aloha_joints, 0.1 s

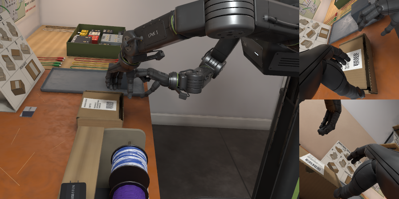R joints 13 26 -61 116 -63 -68 80, 481 -58 111, 80 -4 -60, 60 -1 80, 67, tips 12 0 104, 20 79 105, 5 79 105, -9 33 56, -18 33 50. L joints 107 35 -125 100 104 -29 -5, 528 75 152, -2 4 -100, -49 87 5, 66, tips 13 0 105, 17 -79 105, 3 -79 105, -10 -78 103, -23 -77 90. Torso joints 700. Base. Camera 531 1014 563, -8 -90 -42, -99 5 9
[1.868, 0.605, -2.190, 1.738, 1.809, -0.500, -0.089, 0.82, 0.013, 0.000, 0.105, 0.017, -0.079, 0.105, 0.003, -0.079, 0.105, -0.010, -0.078, 0.103, -0.023, -0.077, 0.090, 0.225, 0.460, -1.065, 2.033, -1.091, -1.183, 1.402, 0.83, 0.012, 0.000, 0.104, 0.020, 0.079, 0.105, 0.005, 0.079, 0.105, -0.009, 0.033, 0.056, -0.018, 0.033, 0.050, 0.700, 0.000, 0.000, 0.000]

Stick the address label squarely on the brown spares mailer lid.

[1.947, 0.771, -2.172, 1.836, 1.872, -0.599, -0.193, 0.83, 0.013, 0.000, 0.105, 0.018, -0.079, 0.105, 0.003, -0.079, 0.104, -0.010, -0.079, 0.103, -0.023, -0.077, 0.090, 0.232, 0.571, -1.003, 2.178, -0.987, -1.192, 1.341, 0.82, 0.012, 0.000, 0.104, 0.020, 0.078, 0.105, 0.005, 0.079, 0.105, -0.009, 0.033, 0.056, -0.018, 0.033, 0.050, 0.700, 0.000, 0.000, 0.000]
